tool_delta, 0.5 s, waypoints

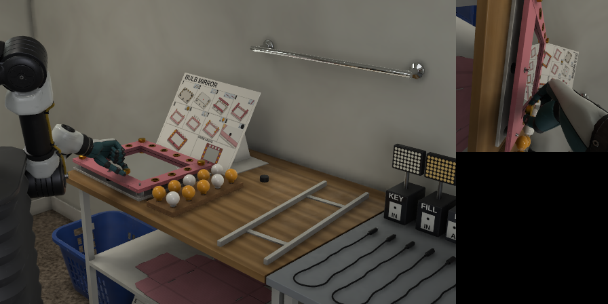R -330 708 1823, 78 62 -13, 16 0 99, 11, tips 15 27 124, 16 63 126, 7 45 63, -10 43 56, -22 42 51. Base. Camera 779, 0 34 94, 100 1 0

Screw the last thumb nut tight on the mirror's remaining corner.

R513500509500500499489t501510497i501489497m500500500r500500500l500500500 B500500500
